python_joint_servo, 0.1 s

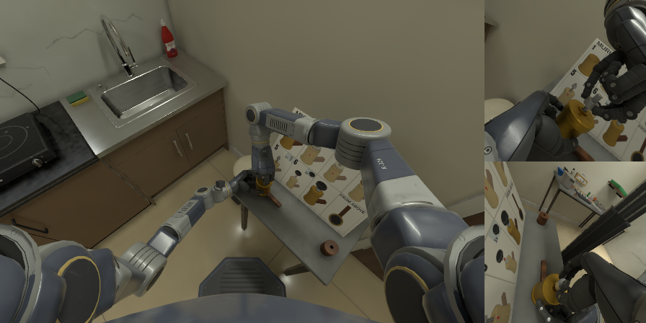R joints 5 69 -98 44 100 -102 -149, 450 -86 122, 0 0 -100, -99 -17 0, 19, tips 15 29 124, 24 63 125, 7 63 125, -10 40 61, -21 40 55. L joints 17 14 -47 45 125 -43 -48, 451 -80 47, -16 -95 -25, -99 17 0, 34, tips 15 -13 124, 15 -80 125, 6 -45 63, -10 -43 56, -22 -42 51. Torso joints 704. Base. Head 0 57. Camera 103 0 761, 54 0 -84, 0 -100 0
right.servo_j([0.090, 1.213, -1.716, 0.766, 1.745, -1.772, -2.606])
right.gripper.move(0.019)
right.move_thumb(0.015, 0.029, 0.124)
right.move_index(0.024, 0.063, 0.125)
right.move_middle(0.007, 0.063, 0.125)
right.move_ring(-0.010, 0.040, 0.061)
right.move_little(-0.021, 0.040, 0.055)
left.servo_j([0.289, 0.251, -0.817, 0.781, 2.190, -0.747, -0.845])
left.gripper.move(0.034)
left.move_thumb(0.015, -0.013, 0.124)
left.move_index(0.015, -0.080, 0.125)
left.move_middle(0.006, -0.045, 0.063)
left.move_ring(-0.010, -0.043, 0.056)
left.move_little(-0.022, -0.042, 0.051)
torso.move(0.704)
base.move(0.000, 0.000, 0.000)
head.move(0.001, 1.000)

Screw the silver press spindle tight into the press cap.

right.servo_j([0.175, 1.192, -1.683, 0.791, 1.815, -1.701, -2.394])
right.gripper.move(0.004)
right.move_thumb(0.016, 0.042, 0.120)
right.move_index(0.023, 0.059, 0.124)
right.move_middle(0.006, 0.056, 0.123)
right.move_ring(-0.010, 0.040, 0.060)
right.move_little(-0.021, 0.040, 0.053)
left.servo_j([0.283, 0.253, -0.814, 0.772, 2.198, -0.750, -0.852])
left.gripper.move(0.019)
left.move_thumb(0.017, -0.038, 0.120)
left.move_index(0.018, -0.055, 0.120)
left.move_middle(0.006, -0.045, 0.062)
left.move_little(-0.021, -0.041, 0.051)
torso.move(0.705)
